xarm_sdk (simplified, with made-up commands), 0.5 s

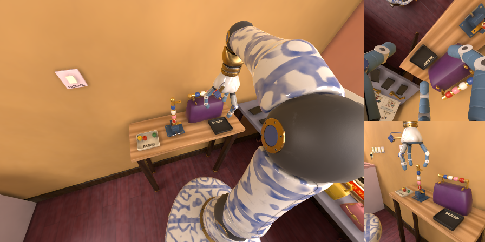R 426 -14 301, 0 0 -100, 89 45 0, 87, tips 0 -57 147, 42 24 147, -42 24 147. Camera 18 150 675, 66 -1 -76, -1 -100 0
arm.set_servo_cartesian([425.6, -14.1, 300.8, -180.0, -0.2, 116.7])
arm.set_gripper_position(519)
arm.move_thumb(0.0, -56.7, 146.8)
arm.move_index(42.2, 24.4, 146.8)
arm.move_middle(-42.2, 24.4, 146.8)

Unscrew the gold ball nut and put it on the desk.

arm.set_servo_cartesian([460.6, 50.8, 308.4, -180.1, -0.5, 72.4])
arm.set_gripper_position(313)
arm.move_thumb(0.0, -37.2, 146.8)
arm.move_index(28.6, 16.3, 146.9)
arm.move_middle(-28.6, 16.3, 146.9)
